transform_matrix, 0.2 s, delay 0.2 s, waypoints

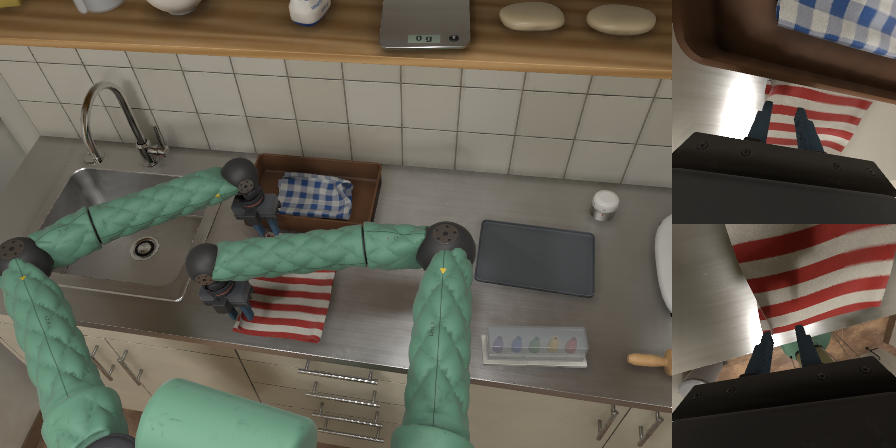R 546 231 61, 0 -16 -99, 1 -99 16, 32. L 795 232 62, 0 -15 -99, 1 -99 15, 32. Base. Camera -120 -258 1351, 58 20 -79, 20 -98 -10
right matrix: 1.000 0.011 -0.001 0.546 0.011 -0.988 -0.156 0.231 -0.002 0.156 -0.988 0.061; gripper: 0.032
left matrix: 1.000 0.008 0.000 0.795 0.008 -0.988 -0.155 0.232 -0.001 0.155 -0.988 0.062; gripper: 0.032
base: 0.000 0.000 0.000

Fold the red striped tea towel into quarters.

right matrix: 0.970 0.240 0.027 0.546 0.241 -0.959 -0.146 0.210 -0.009 0.148 -0.989 0.085; gripper: 0.035
left matrix: 0.970 0.241 0.025 0.757 0.242 -0.960 -0.140 0.235 -0.009 0.142 -0.990 0.086; gripper: 0.035
